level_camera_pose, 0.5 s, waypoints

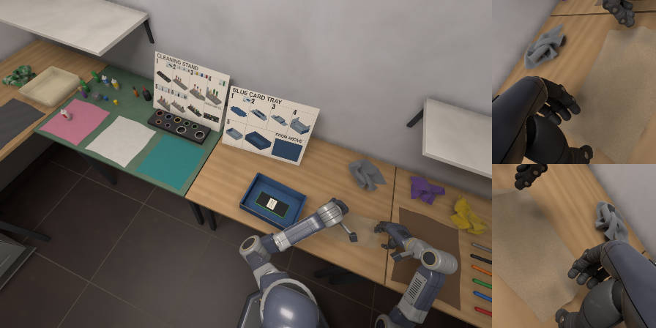R 598 932 209, 0 100 1, -12 -1 99, 43, tips 15 18 124, 21 76 126, 4 75 125, -12 76 121, -27 78 109. L 412 930 291, 0 100 0, -80 0 -60, 43, tips 15 -18 125, 21 -75 125, 4 -75 125, -13 -76 122, -28 -78 110. Base. Camera 1004, 4 86 50, 100 -5 0
R650733302500600501488499599043t500500500i500500500m500500500r500500500l500500500 L603733323500600500420500440043t500500500i500500500m500500500r500500500l500500500 B500500500

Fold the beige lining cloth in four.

R649733302500600501482499598041t500501500i500499500 L603733322500600500416500446042t500499499
